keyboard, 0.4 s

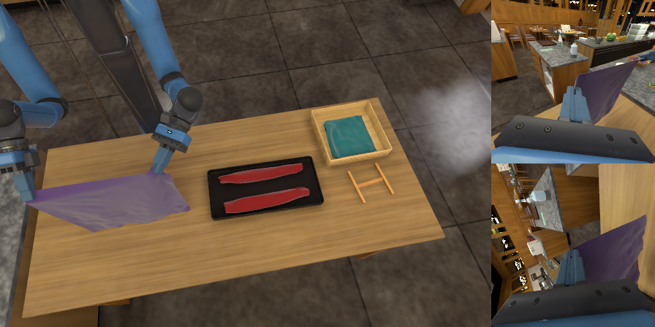R -596 704 254, 16 58 -80, -12 81 57, 2. L -263 709 332, -40 27 -87, -89 12 45, 2. Base. Camera 1121, -2 90 44, 100 2 0

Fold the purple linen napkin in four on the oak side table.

R> a8 f9 s19 x2 L> a3 f8 s19 e1 l1 x1
